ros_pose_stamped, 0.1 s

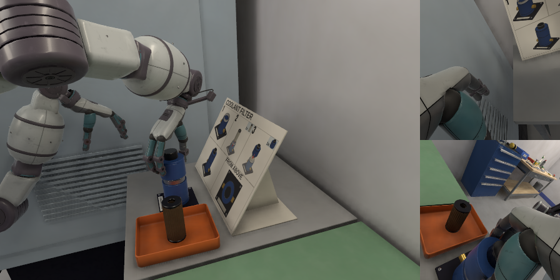R 711 -391 140, 0 0 -100, -99 -14 0, 71, tips 21 11 153, 30 103 155, 6 102 154. L 643 -74 160, 0 0 -100, -100 0 0, 119, tips 21 14 152, 30 -130 154, 6 -130 154. Base. Camera 332 -1001 481, 62 70 -36, 73 -68 -7
right_pose: {position: {x: 0.7107, y: -0.3908, z: 0.1398}, orientation: {x: 0.755, y: -0.656, z: 0.000, w: 0.002}}
right_gripper: {position: 0.0709}
right_thumb: {thumb_x: 0.0215, thumb_y: 0.0110, thumb_z: 0.1533}
right_index: {index_x: 0.0300, index_y: 0.1027, index_z: 0.1547}
right_middle: {middle_x: 0.0055, middle_y: 0.1018, middle_z: 0.1545}
left_pose: {position: {x: 0.6432, y: -0.0739, z: 0.1604}, orientation: {x: -0.707, y: 0.707, z: 0.000, w: 0.001}}
left_gripper: {position: 0.1190}
left_thumb: {thumb_x: 0.0214, thumb_y: 0.0135, thumb_z: 0.1519}
left_index: {index_x: 0.0299, index_y: -0.1296, index_z: 0.1536}
left_middle: {middle_x: 0.0058, middle_y: -0.1301, middle_z: 0.1545}
base: {forward: 0.0000, left: 0.0000, turn_left: 0.000}

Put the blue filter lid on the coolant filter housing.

right_pose: {position: {x: 0.7099, y: -0.3905, z: 0.1308}, orientation: {x: 0.749, y: -0.662, z: 0.004, w: 0.001}}
right_gripper: {position: 0.0559}
right_thumb: {thumb_x: 0.0217, thumb_y: 0.0290, thumb_z: 0.1516}
right_index: {index_x: 0.0301, index_y: 0.0920, index_z: 0.1541}
right_middle: {middle_x: 0.0059, middle_y: 0.0952, middle_z: 0.1535}
left_pose: {position: {x: 0.6426, y: -0.0733, z: 0.1609}, orientation: {x: -0.707, y: 0.707, z: -0.001, w: 0.001}}
base: {forward: 0.0001, left: 0.0000, turn_left: 0.000}
